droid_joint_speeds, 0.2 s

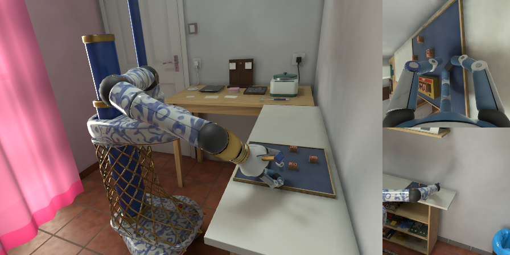R joints 74 84 69 78 -25 42 104, 633 -214 34, 57 54 -62, -45 -42 -78, 21, tips 0 -17 145, 18 9 146, -17 8 146. Torso joints 510. Base. Camera 667 -813 418, -42 83 -37, 91 42 -8

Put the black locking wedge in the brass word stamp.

[0.02, -0.09, 0.02, 0.06, 0.04, 0.01, 0.05, 0.95, 0.000, 0.000, 0.000, 0.000, 0.000, 0.000, 0.000, 0.000, 0.000, 0.000, 0.000, 0.000, 0.00]
